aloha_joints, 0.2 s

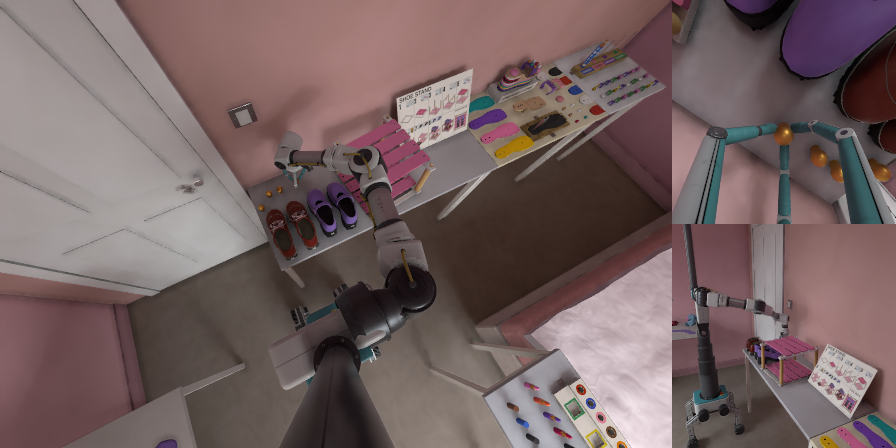R joints 82 21 -111 64 92 -60 -55, 709 -144 46, 7 5 -100, -18 98 4, 25, tips 0 -19 198, 16 9 199, -17 11 199. Torso joints 429. Base. Camera 35 -31 1168, 32 -16 -93, -44 -90 0
[1.424, 0.362, -1.942, 1.118, 1.609, -1.042, -0.968, 0.14, 0.000, -0.019, 0.198, 0.016, 0.009, 0.199, -0.017, 0.011, 0.199, 0.429, 0.000, 0.000, 0.000]

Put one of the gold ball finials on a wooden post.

[1.485, 0.441, -1.934, 1.211, 1.620, -1.081, -0.969, 0.06, 0.000, -0.008, 0.195, 0.002, 0.002, 0.194, -0.002, 0.001, 0.193, 0.429, 0.000, 0.000, 0.000]
